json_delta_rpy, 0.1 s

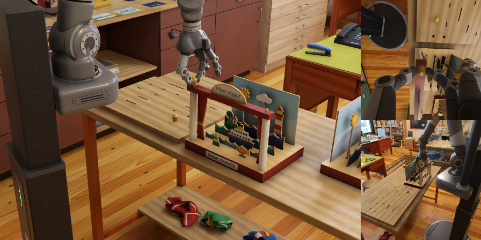R 455 -32 273, 6 1 -100, 96 28 6, 17, tips 0 -21 174, 30 106 171, 0 20 177, -30 95 176. Base. Camera -412 -1423 917, 45 77 -44, 86 -50 0

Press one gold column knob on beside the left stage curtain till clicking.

{"arm": {"grip": 0.07, "thumb": {"thumb_x": 0.0, "thumb_y": -9.2, "thumb_z": 2.1}, "middle": {"middle_x": 0.0, "middle_y": 14.1, "middle_z": 4.1}}}
